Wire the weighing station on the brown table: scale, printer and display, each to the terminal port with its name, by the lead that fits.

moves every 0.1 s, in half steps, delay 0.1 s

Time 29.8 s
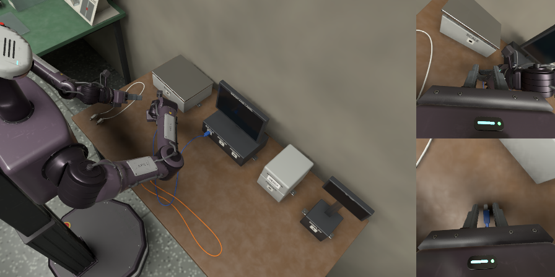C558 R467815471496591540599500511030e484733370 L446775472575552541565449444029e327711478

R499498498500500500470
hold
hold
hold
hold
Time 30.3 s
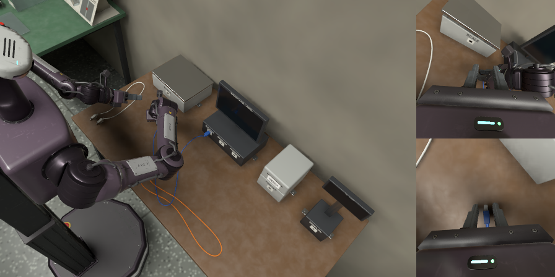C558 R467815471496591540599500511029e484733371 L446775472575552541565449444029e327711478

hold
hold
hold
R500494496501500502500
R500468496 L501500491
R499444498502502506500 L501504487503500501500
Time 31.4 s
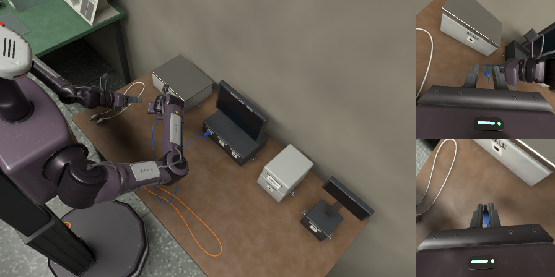C558 R466801472482586548598520501012e488732365 L446776469574552543567451444029e330715478

R494480507513518531500 L507508495503498501500
R495482504513516531500 L509510496
R495482504513516531500e489528474 L513510499503500501500
R496482506513518531500 L513510499
R496484506513518531500 L513510499
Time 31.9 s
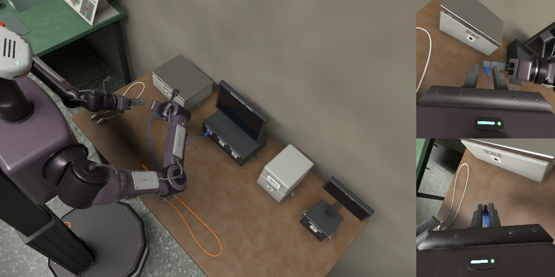C558 R464796475467570564585551488012e486740356 L449780469573552545568453443029e335719478

R498484505513518531500 L511510500
R498484505513518531500 L511508500502498499500
R498486505513516531500 L507506501
R497486503513516531500 L506506500
R498484505511518532500 L506504500
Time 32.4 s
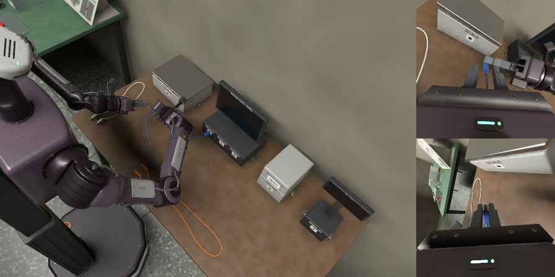C558 R464792477460552576566574484012e483745350 L451782470573551546568454443029e337721478

R498484505510516530500 L504504500
R497488503510512524500 L505504502
R498492501507510517500 L507504501
R500494500504506509500 L504502498
hold
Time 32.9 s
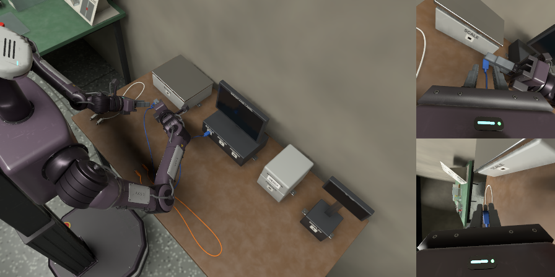C558 R463789478460536584545588483012e478751346 L453784471573551546568454443029e339722478

hold
hold
L513512501501500502500
L526526504
L528530506499500503500
L526526504
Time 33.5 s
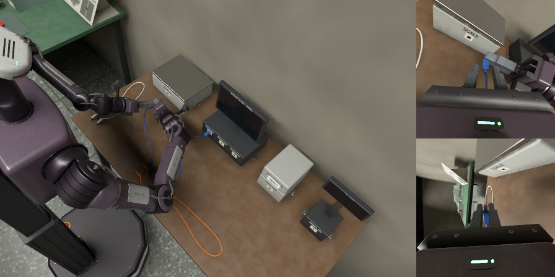C558 R463789478460536584545588484012e477751346 L456787471572552546569454443029e342724478

L515514500
hold
hold
hold
L499500498500502500470
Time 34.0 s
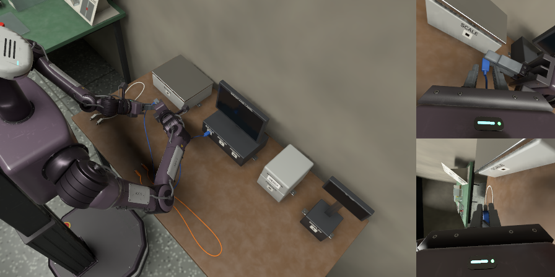C558 R463789478460536584545588484012e478751346 L460790472572552546569455444029e345726477

hold
hold
hold
hold
hold
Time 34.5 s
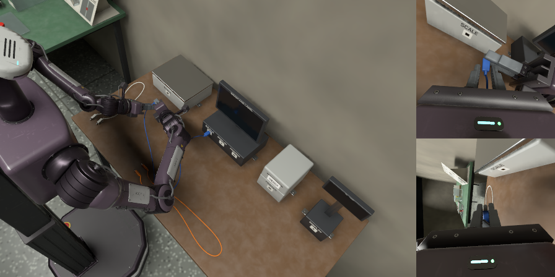C558 R463789478460536584545588484012e478751346 L460791472572553545568454443016e345726477

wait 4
L500496496
hold
hold
hold
R499500498502500499518
hold
L500498496500500500500
hold
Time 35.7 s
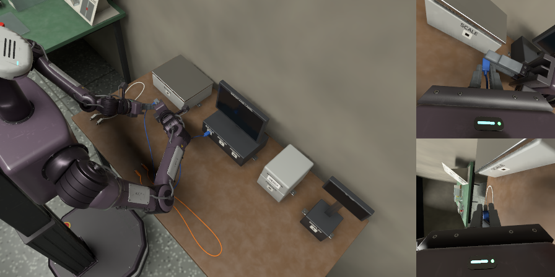C558 R464789478460536584545588484012e478751346 L460791472572553545569455443014e345726477

hold
hold
R502496495
R506492493
R510490492
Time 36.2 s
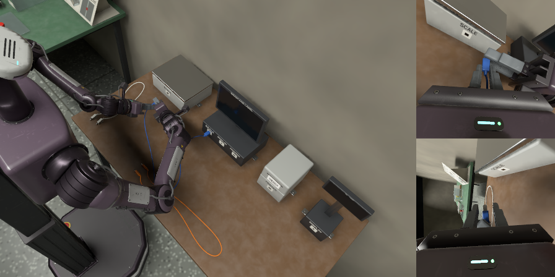C558 R464789478460536585545588484030e478751346 L460790472572553545569455443014e345726477

R511490491
R511492491 L497502503502500504500
R512490493 L497508514506502510500
R512490493 L497514523510506518500
R513490490 L497518529510508524500
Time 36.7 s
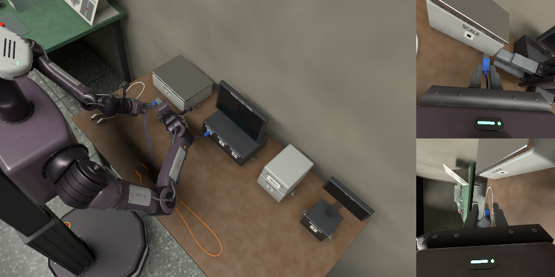C558 R467787476460535585545588484030e480750344 L460793475569556546571462440014e345725478

R514490488 L495520535511510526500
R517488489499502498500 L494520537513510527500
R513488490 L495520539514510529500
R511490491 L496522538514510529500
R511492491 L505526543511508526500
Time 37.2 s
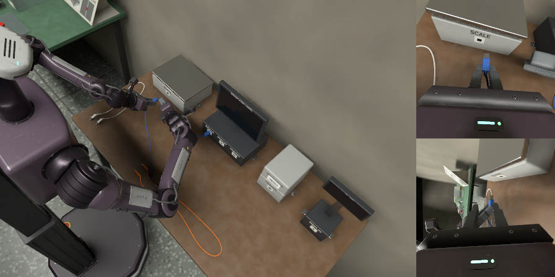C558 R471784474461536585545588483030e481749342 L459798485558566547571486431014e347723479

R510492494 L519530551508506520500
R508494494 L526530548506504515500
R506494493 L527524534
R503494492 L521512519
hold
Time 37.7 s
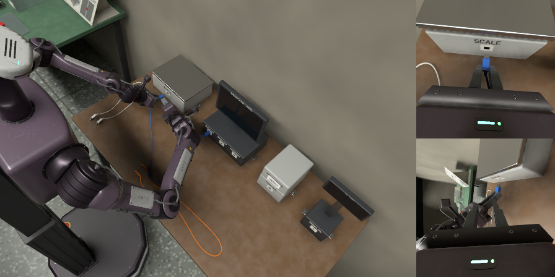C558 R474783473461536585545588483030e483748341 L465806497551571549569500428014e357725479

hold
R499498498
hold
hold
hold
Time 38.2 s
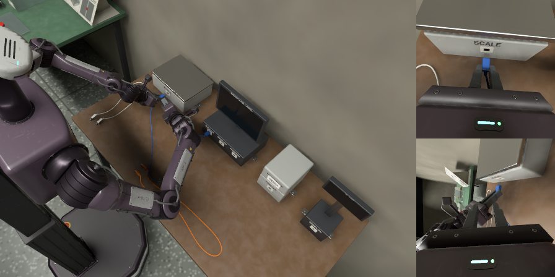C558 R474783472461536585545588483030e483748341 L465806498551571549569500428014e357725479

hold
hold
hold
R501500497 L507500506
L512500512
R499498498 L514498512
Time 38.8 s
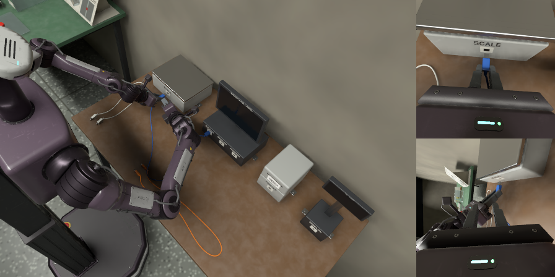C558 R474783472461536585545588483030e483748341 L466806499551570549569500428014e358726479

L511496511
L510494509501500497500
L512494512
L512492514
L512490514
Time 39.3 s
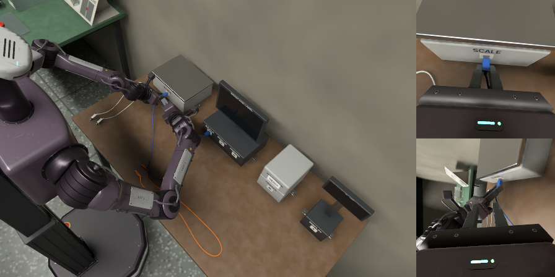C558 R474783472461536585545588483030e483748341 L468806501551571549569500428014e360726479

L515488520503498497500
L517488521
hold
hold
L504494505
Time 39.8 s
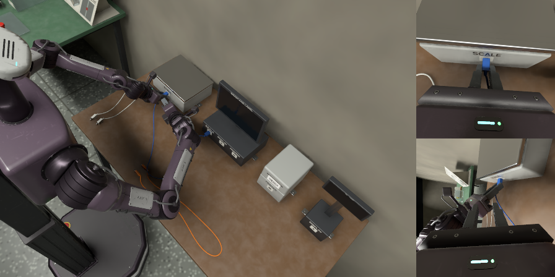C558 R474783472461536585545588484030e483748341 L469806502551571548569500427014e361726479

L498500496503500497500
L498500494
L498500494
hold
hold
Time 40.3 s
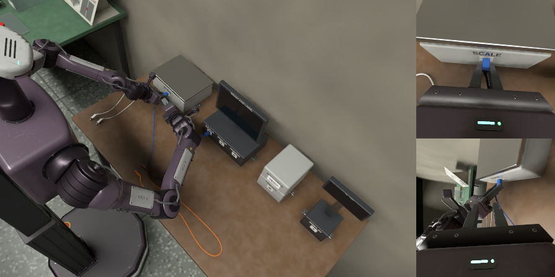C558 R474783473461536585545588483030e483748341 L469806502552570549569500428014e360726479

L498500496498500501515
hold
hold
hold
hold
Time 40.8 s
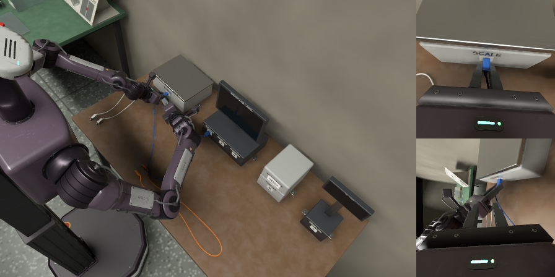C558 R474783472461536585545588483030e483748341 L469806502552570549569500428016e360726479

hold
L498492496
R500498496500498500500 L492474490e494486507
R502496490499498498500 L480454482
R502496488498498496500 L461440473
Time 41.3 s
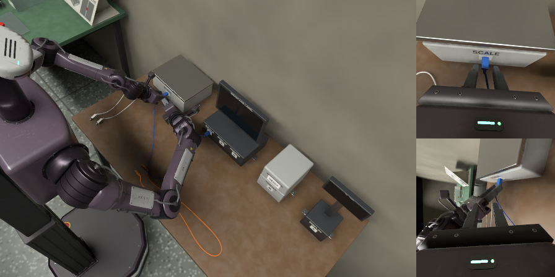C558 R474783472461536584546587484030e483748341 L468803500551571549569500427029e359725479

R500496489 L443438463500498500500
R501494491499496498500 L425458460500496500500
R502496490497496497500 L411482459501494502500
R502496490 L405496459501492502500
R502496490499498498500 L405500459500492500500
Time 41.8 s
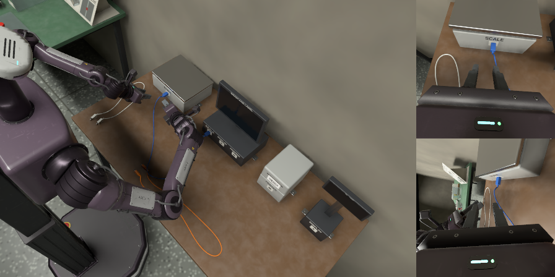C558 R475782470459539583548586483030e485747339 L446792489549571551572500431029e339716480

R504496490499498498500 L405500459500494500500
R502496490497498497500 L405500459498494501500
R501496491497496497500 L406500461498492501500
R501496493 L407500459500492500500
R503496492499498498500 L407500459500494500500
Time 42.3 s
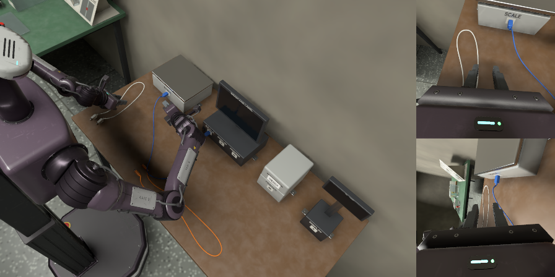C558 R476781468458542581551584483030e487745339 L420792478545572553576499436029e322708476

R502496490 L405502459501494502500
R502496490499498498500 L405508459501492502500
R502498490497498499500 L408518460500492500500
R503498492497498499500 L414532464502494499500
R503496492499498498500 L423540467503494501500
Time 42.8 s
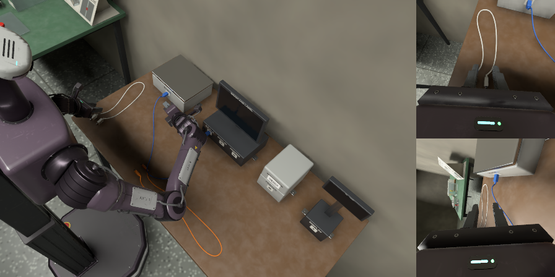C558 R476781466457544579552583482030e488744338 L394796468541572555580499441029e314707471

R503496492499498498500 L441536473
R501496493499498498500 L457524481500498500500
L478512488500498500500e504508500
R500498496 Le509506505
L501500497
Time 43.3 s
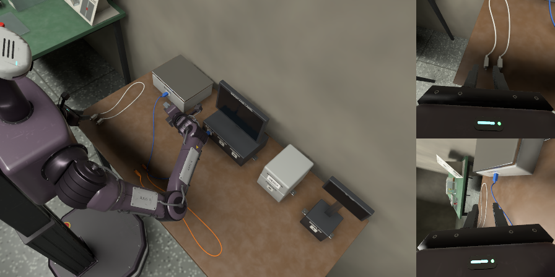C558 R477780465457545578554583482030e488744338 L384802464540572556582500442029e315710470

hold
L502502499
L510512509
L519526520502500499500
L519536520
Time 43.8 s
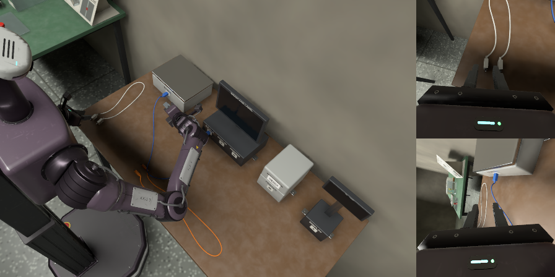C558 R477780465457545578553583482030e488744338 L386804466540572557582500443029e315711471

L514538514
L506534504
L499526498
L498514496
hold
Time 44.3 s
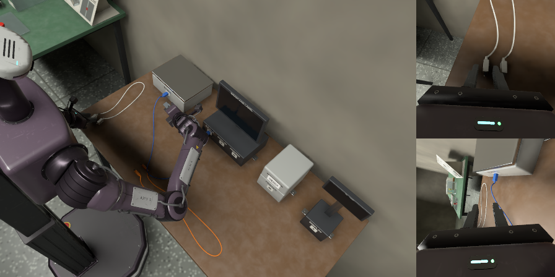C558 R477780465457545578553583482030e488744338 L388814469540572557582500443029e319716472

hold
hold
L501498497500498500470
hold
L498500496
hold
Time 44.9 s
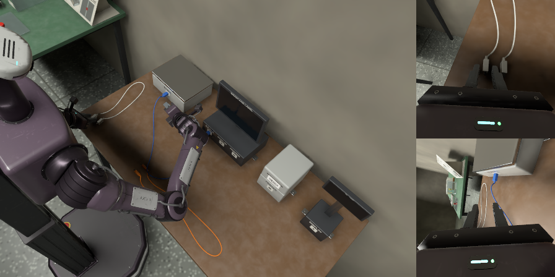C558 R477781465457545578553583482030e488744338 L388814469539572557582500443011e320717472

hold
hold
R500498496499498498500 L501484497
R501496493498498496500 L501458497500502500500
R503494492498498496500 L513440499505508496500
R502494490498496496500 L533434497510516494500
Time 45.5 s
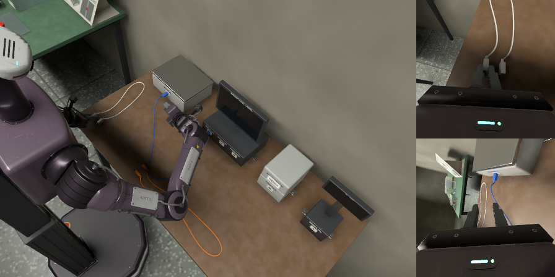C558 R477780465457546578555582482030e489743338 L388810469540572557582500443010e318714471

R504496490498496494500 L550444496514524492500
R505496491496496495500 L559466495516528491500
R503494492496496495500 L559484495518530490500
R504494490498494494500 L555490497518532490500
R505492487497494493500 L552490494517532489500
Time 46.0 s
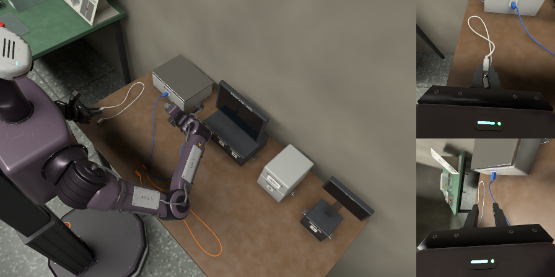C558 R479779462456550574559578482030e492740338 L403798468559560554565504424010e318712472

R505492487495494493500 L551490492517532489500e519506509
R505492485495494493500 L551490492518530490500e520506511
R507494486497494493500 L550492494516530491500
R507492486497494493500 L547492493515530489500
R505492487495494493500 L544490492518532490500
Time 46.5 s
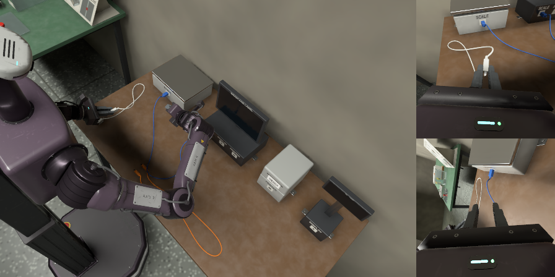C558 R480778459456556570566573483030e494737338 L417796467579546542541512410010e322714474

R505492487495492493500 L544490492518532490500
R505492487497492493500 L544492492516530491500
R505494487497494493500 L544492492516530491500
R507492486494494492500 L542490491518532490500
R507492486494494492500 L540490492517530489500
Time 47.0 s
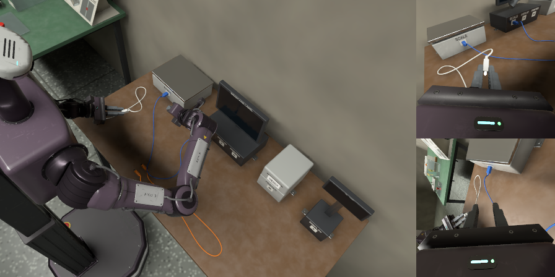C558 R482776457455561565571569484030e496734339 L429794466591534525517523404010e325715476

R505492487497494493500 L539492490517530489500
R503494486495492493500 L541492489516532491500
R505492487495492493500 L539492490516532491500
R506494489497494493500 L540492492518530490500
R505494487497494493500 L540492492518530490500
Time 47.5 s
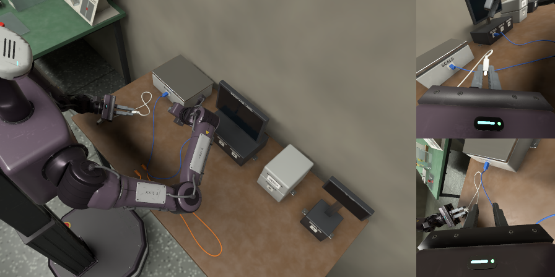C558 R484774454456568559577563486030e499730340 L440792464597522500492538408010e331716478

R505494487497494493500 L539492490516530491500e542504513
R504496490495494493500 L539494490518530490500
R502500490495494493500 L539494490518530490500
R500504494497494493500 L539492490516530491500
R497506493497494493500 L539492490518530490500
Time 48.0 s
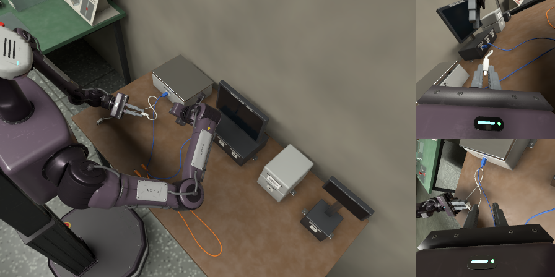C558 R485774451458573554582557488030e500727341 L451791462596515475471554421010e341717481

R497506493495494493500 L541494489518532490500
R498506494495494493500 L542494491518532490500
R498506496498496494500 L542494491516530491500
R497508497498496496500 L542494491516530491500
R495508498 L544494490518530490500
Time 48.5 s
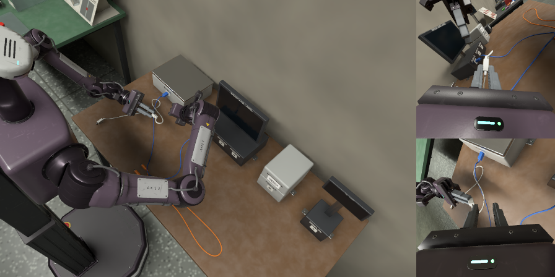C558 R485776451460577549585551490030e501726343 L463790460586513450456569442010e355719482

R494508500 L546494492518528490500
R493510503 L546494492516528491500
R493510503 L540494492515526494500
R493510503 L530496494511520495500
R493508503 L518496497507512495500
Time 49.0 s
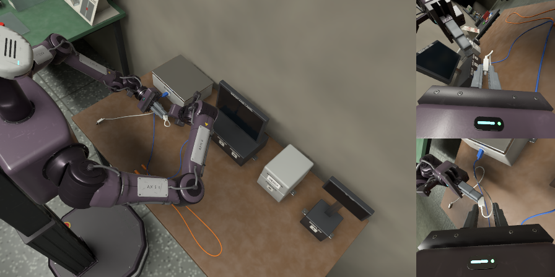C558 R484779452459578548586550491030e500727345 L476789458569516429449580469010e375721479

hold
L499496498502500499500
R498498496
L498498496
hold
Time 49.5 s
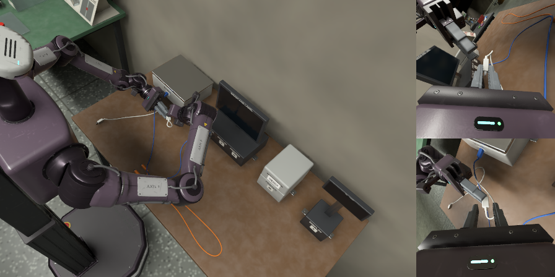C558 R483780452459578548586550491030e500727345 L478788458567516427450582472010e377721479

R497502499
R488514503
R480528504
R476534506e485520511
R478530505e485520511
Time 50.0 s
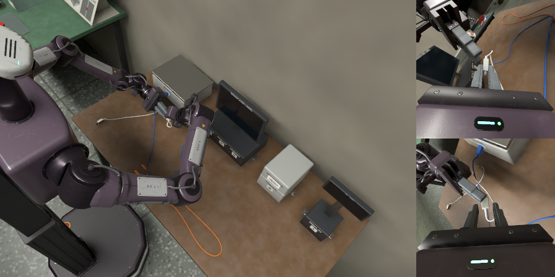C558 R480786453459578548586550491030e498730346 L478788457567516427450582472010e377721479

R486518504
hold
hold
R498498496
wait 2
R499498498502500499470
hold
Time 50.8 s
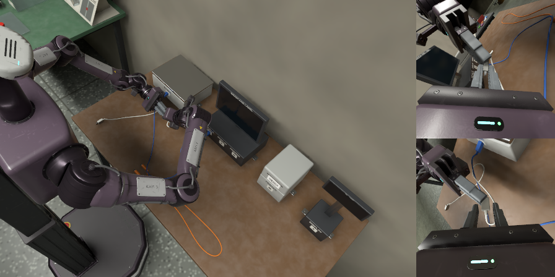C558 R478788454459577549586550491030e497732346 L478788458567516427450582472010e377721479

hold
hold
hold
hold
hold
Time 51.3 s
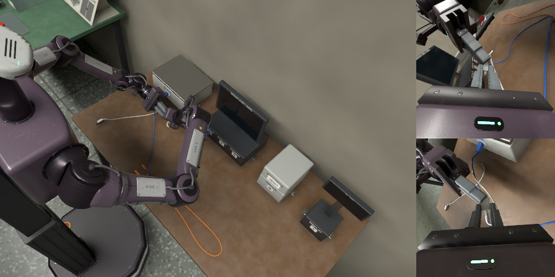C558 R478788454460577549586550492017e497732346 L478788458566516427449582472010e377721479

hold
hold
hold
L499498498500500500519
hold
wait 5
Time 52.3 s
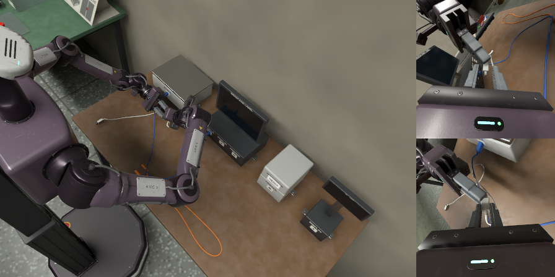C558 R478788454460577549586550492017e497732346 L478788458566516427449582472029e377721479

hold
L496498500
L494498502
L493496505
L492496506
R509502490498504496500 L492496506
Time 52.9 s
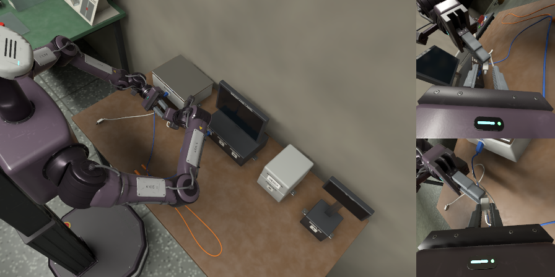C558 R478788454460577549586550492017e497732346 L477788459566516427449582472029e376721479

R527506476501510491500 L492496506
R547510461503518486500 L492496506
R564512450503524481500 L493496505
R571516442502526480500 L493496505
R573516441502528478500 L493498505
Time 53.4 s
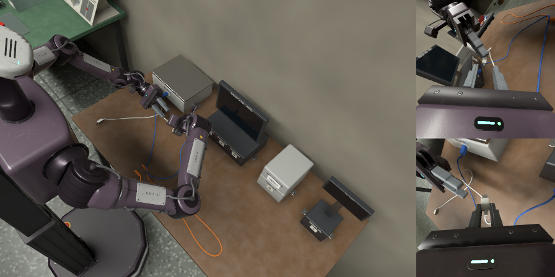C558 R490791445477581554589540479017e498732331 L475788461567516427449582472029e375721479

R572516444503528477500 L492498506
R570516445503528477500 L492498506
R571514442502528478500 L492498506
R571514442502528478500 L493498505
R571514442503528477500 L493496505
